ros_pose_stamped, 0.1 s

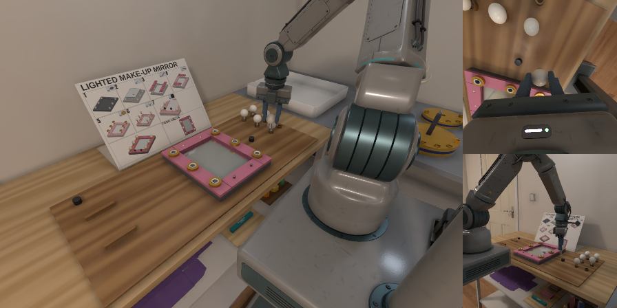R 409 -280 123, 1 0 -100, -95 -33 -1, 34. Base. Camera 19 410 534, 52 -62 -59, -77 -64 0
pose: {position: {x: 0.4085, y: -0.2802, z: 0.1234}, orientation: {x: -0.814, y: 0.580, z: -0.004, w: 0.001}}
gripper: {position: 0.0336}
base: {forward: 0.0000, left: 0.0000, turn_left: 0.000}

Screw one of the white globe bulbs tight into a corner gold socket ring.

pose: {position: {x: 0.3992, y: -0.2424, z: 0.1233}, orientation: {x: -0.864, y: 0.504, z: -0.004, w: 0.001}}
gripper: {position: 0.0308}
